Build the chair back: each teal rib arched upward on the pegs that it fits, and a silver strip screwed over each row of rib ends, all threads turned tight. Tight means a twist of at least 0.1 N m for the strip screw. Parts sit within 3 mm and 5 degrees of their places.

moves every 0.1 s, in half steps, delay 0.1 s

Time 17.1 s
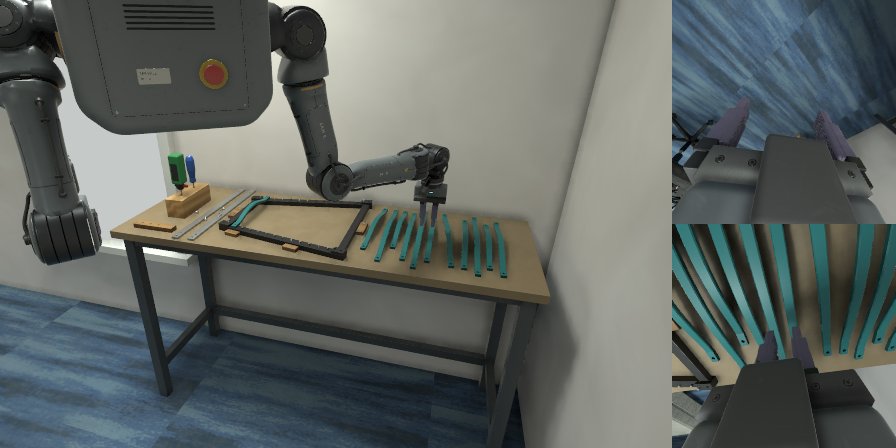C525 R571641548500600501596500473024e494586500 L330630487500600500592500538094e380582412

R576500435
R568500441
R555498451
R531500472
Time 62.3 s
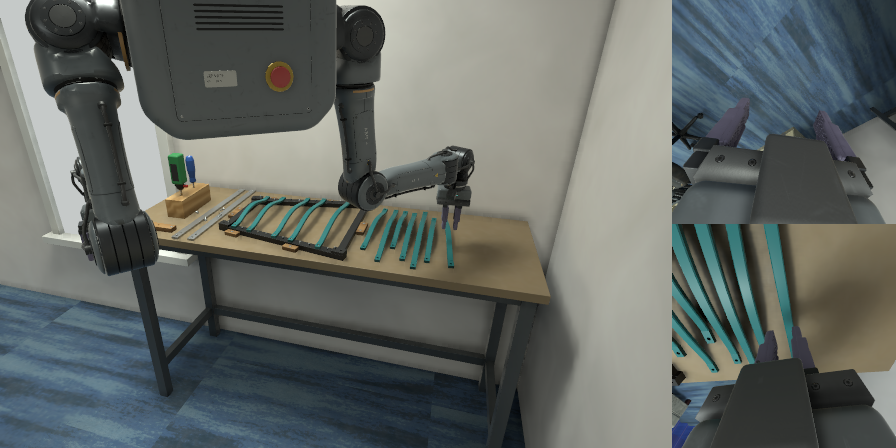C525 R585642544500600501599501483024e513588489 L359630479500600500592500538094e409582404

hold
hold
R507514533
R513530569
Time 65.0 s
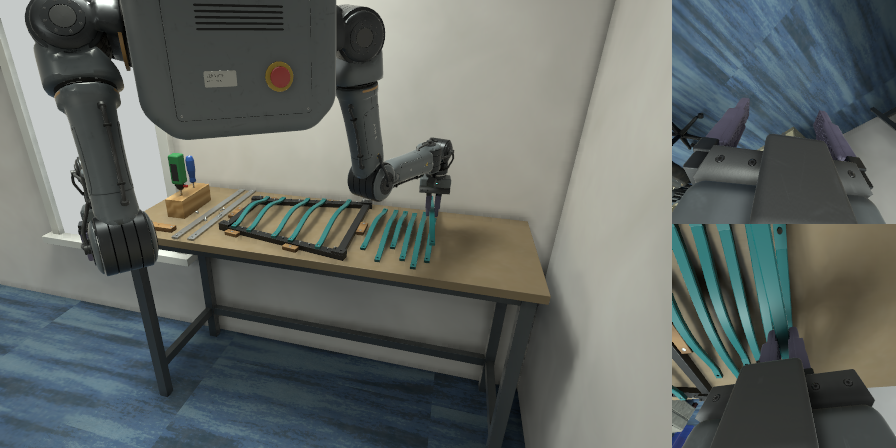C525 R573641570500600500598500482017e518586498 L359630479500600500592500538094e409582404

R405500538500502500500
R407500537500502500500
R405500535501504501500
R402500532
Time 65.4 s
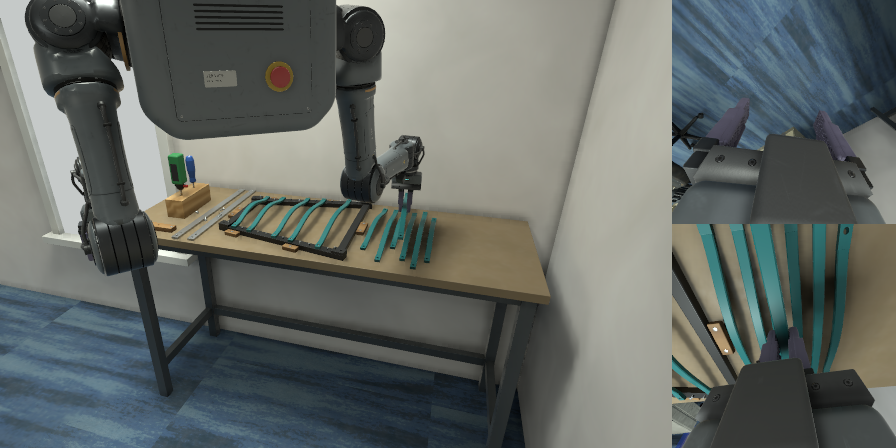C525 R552641579501600500598499480017e513587497 L359630479500600500592500538094e409582404

R402500527500502500500
R401500520500502500500
R401500511
R398500503499502501500
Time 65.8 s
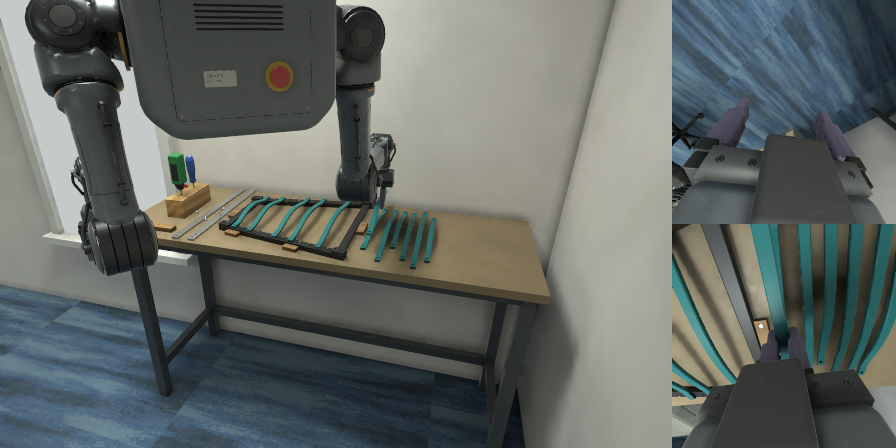C525 R530641585501600500597499478017e509588496 L359630480500600500592500538094e409582404

R398500494499504501500
R400500487
R402500479501502501500
R404500472
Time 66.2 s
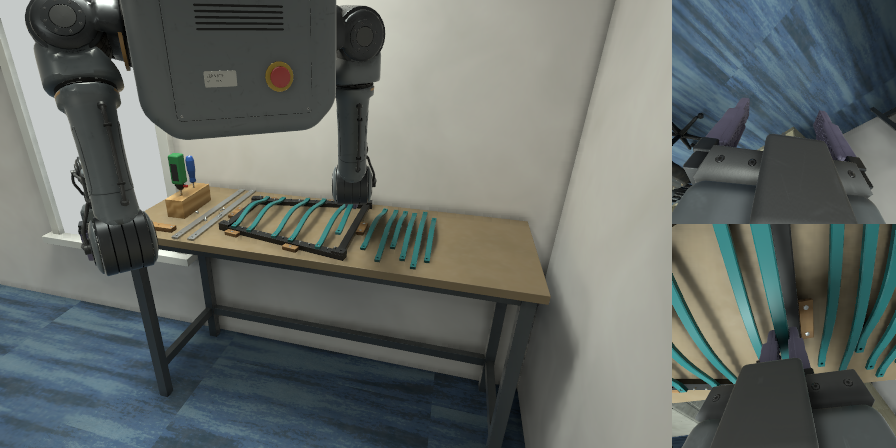C525 R507641584500600500597499476017e506588494 L359630480500600500592500538094e409582404

R405500464500502500500
R408500459
R418500455499502501500
R431500456499502501500
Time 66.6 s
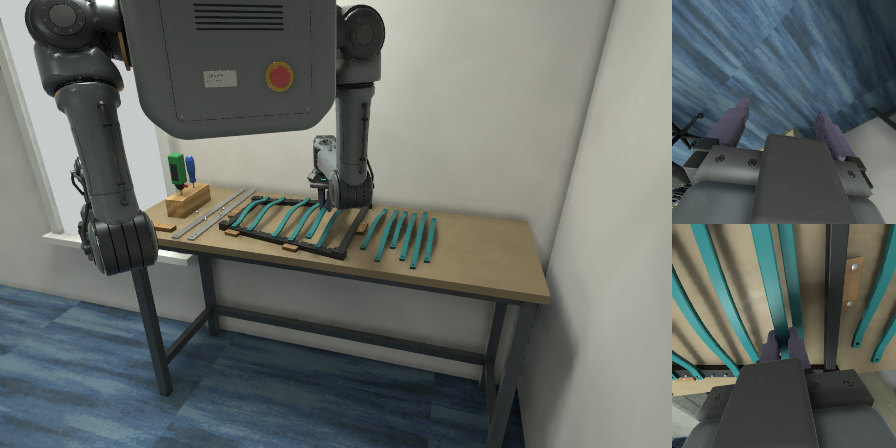C525 R486641576501600501597499474017e506589488 L359630480500600500592500538094e409582404

R456500470
R482500487
R496498499
hold
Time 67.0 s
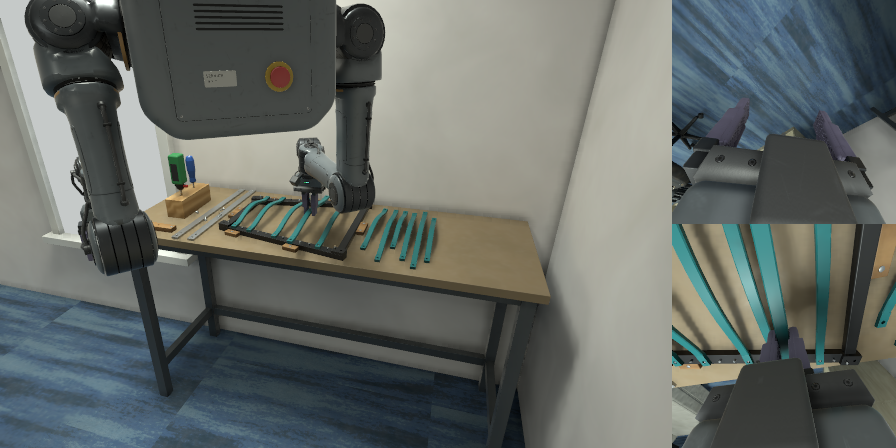C525 R475642570500600500596500473017e506589485 L359630479500600500592500538094e409582404

hold
R508510531
R517522562
R518524578
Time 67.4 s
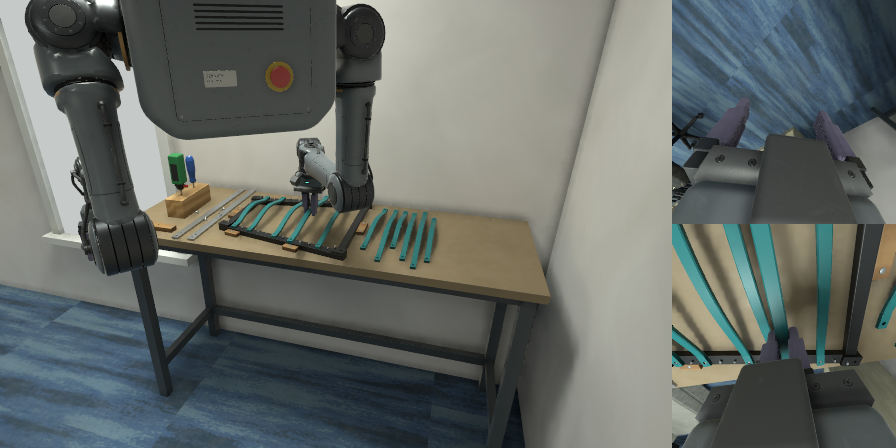C525 R476643572500600500596500473017e505589487 L359630479500600500592500538094e409582404

R520526574
R517528554
R511528531
R504524513
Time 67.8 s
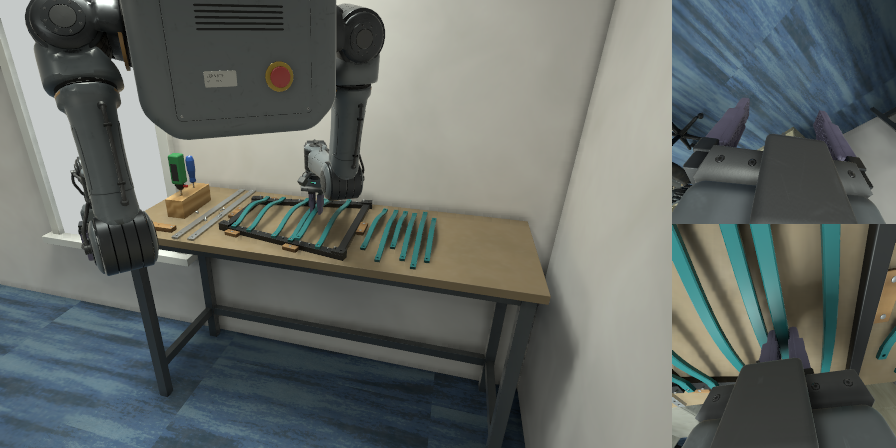C525 R480649587500600499596500473017e500587500 L359630480500600500592500538094e409582404

R500520503
R500512500
hold
hold
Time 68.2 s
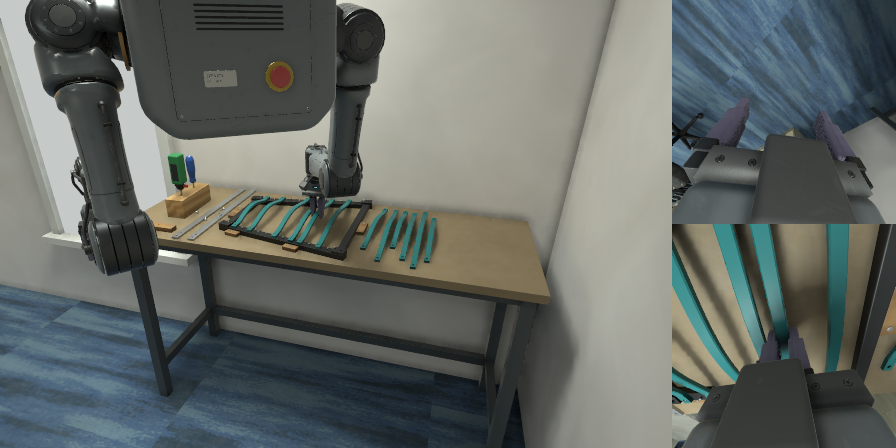C525 R480653589500600500596500474017e499586501 L359630479500600500592500538094e409582404

R501504499500502500510
R501504499500502500507
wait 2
R500500500500500500500
hold
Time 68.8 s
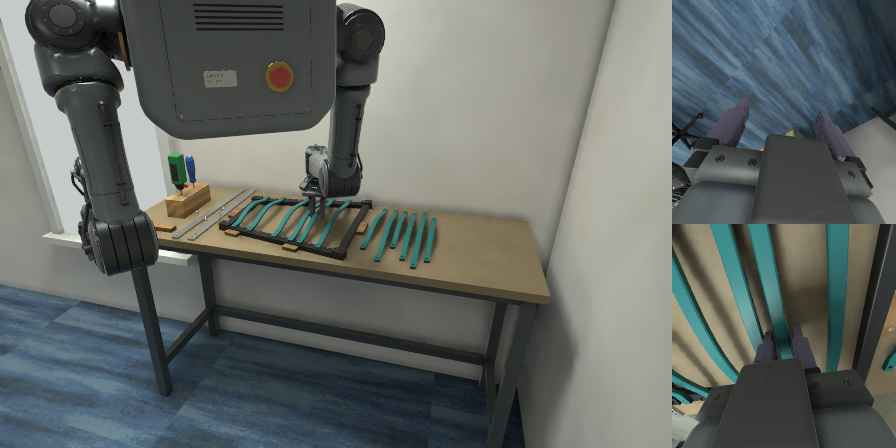C525 R480653589500600500596500473027e499586501 L359630479500600500592500538094e409582404

hold
hold
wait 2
R504464499
R516432499
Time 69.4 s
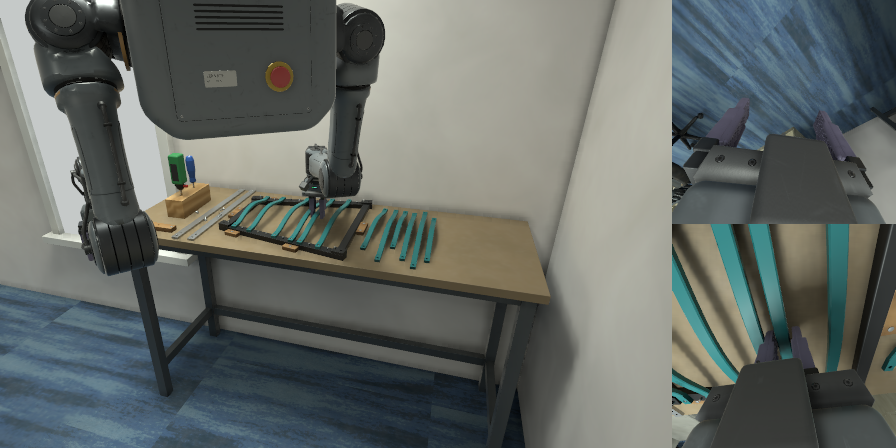C525 R480652589500600500596500473024e499586501 L359630479500600500592500538094e409582404

R551444500
R586472499
R605490495
R607498495
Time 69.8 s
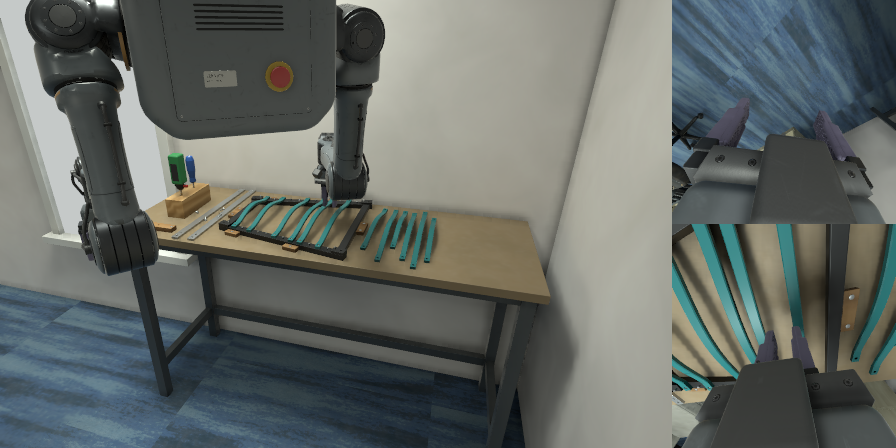C525 R494642588500600500596500473024e503587499 L359630480500600500592500538094e409582404

R606500496
R606500496
R606500490
R606500485
